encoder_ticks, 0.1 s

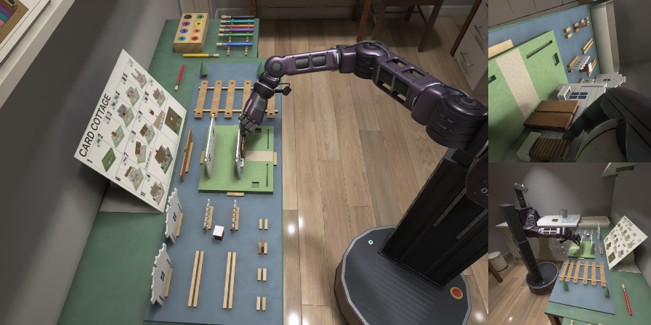R joints 104 128 -103 79 122 -55 -108, 194 -658 99, 32 -48 -82, 82 57 -1, 9, tips 13 24 104, 13 54 105, 6 38 53, -9 35 47, -18 35 43. Torso joints 658. Base. Camera 744 -189 877, -45 -40 -80, -61 79 -5
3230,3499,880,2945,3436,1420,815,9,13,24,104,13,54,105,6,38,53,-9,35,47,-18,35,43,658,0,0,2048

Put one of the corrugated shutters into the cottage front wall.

3238,3497,868,2940,3436,1423,809,0,14,33,102,14,45,102,6,38,53,-9,35,47,-18,35,43,658,0,0,2048
